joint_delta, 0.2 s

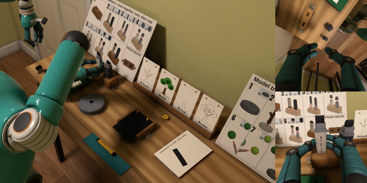R joints 146 5 -126 103 -140 94 60, 561 88 83, 99 -2 -15, -2 -100 0, 21, tips 0 -20 145, 12 19 146, -12 19 146. L joints 127 105 -78 125 -68 94 -102, 396 325 164, 1 0 -100, -87 -49 -1, 19, tips 0 19 146, 12 -17 147, -12 -17 146. Torso joints 347. Base. Camera -109 -860 980, 51 53 -68, 72 -69 1

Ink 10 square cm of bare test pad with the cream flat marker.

R494496498497500500499485t500528486i500477491m500475488 L500500500500500500500499t500500500i500500500m500500500 B500500500
